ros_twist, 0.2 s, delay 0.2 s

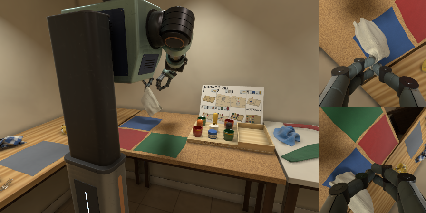R 553 67 289, -43 37 -82, -70 45 56, 0, tips 0 -5 146, 12 5 147, -12 7 147. L 654 222 289, 1 0 -100, -82 57 0, 0, tips 0 8 146, 12 -5 148, -12 -5 146. Base. Camera -524 -468 510, 86 43 -28, 44 -90 -2

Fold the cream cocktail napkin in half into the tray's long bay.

right_twist: {linear: {x: 0.000, y: 0.000, z: 0.000}, angular: {x: 0.00, y: 0.00, z: 0.00}}
right_gripper: {position: 0.000}
right_thumb: {thumb_x: 0.000, thumb_y: 0.013, thumb_z: -0.012}
right_index: {index_x: 0.000, index_y: -0.012, index_z: -0.011}
right_middle: {middle_x: 0.000, middle_y: -0.008, middle_z: -0.006}
left_twist: {linear: {x: 0.000, y: 0.000, z: 0.000}, angular: {x: 0.00, y: 0.00, z: 0.00}}
left_gripper: {position: 0.001}
left_thumb: {thumb_x: 0.000, thumb_y: 0.000, thumb_z: 0.000}
left_index: {index_x: 0.000, index_y: 0.000, index_z: 0.000}
left_middle: {middle_x: 0.000, middle_y: 0.000, middle_z: 0.000}
cmd_vel: {linear: {x: 0.000, y: 0.000}, angular: {z: 0.00}}
